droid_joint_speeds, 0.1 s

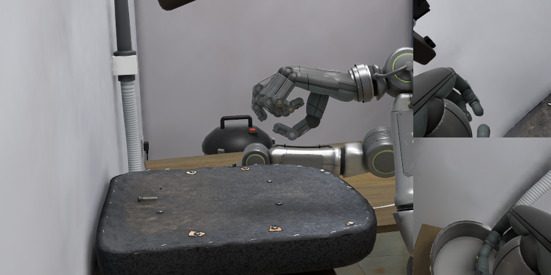R joints 70 15 24 16 -42 9, 995 -247 12, 23 9 -97, 97 -7 23, 0, tips 21 48 128, 23 62 130, 8 53 77, -12 50 69, -26 49 62. L joints 62 31 114 11 -98 17, 762 304 411, 66 14 -74, -75 1 -67, 6, tips 21 -39 128, 22 -73 130, 7 -52 88, -12 -48 78, -25 -46 70. Torso joints 198. Camera 677 1450 672, 16 -96 -23, -99 -15 -4

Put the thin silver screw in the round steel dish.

[-0.01, 0.00, 0.05, -0.01, -0.04, 0.01, 1.00, 0.000, -0.020, 0.000, -0.001, 0.019, 0.005, 0.000, 0.000, 0.000, 0.000, 0.000, 0.000, 0.000, 0.000, 0.000, 0.00, 0.00, 0.00, 0.00, 0.00, 0.00, 0.95, 0.000, 0.000, 0.000, 0.000, 0.000, 0.000, 0.000, 0.000, 0.000, 0.000, 0.000, 0.000, 0.000, 0.000, 0.000, 0.000]
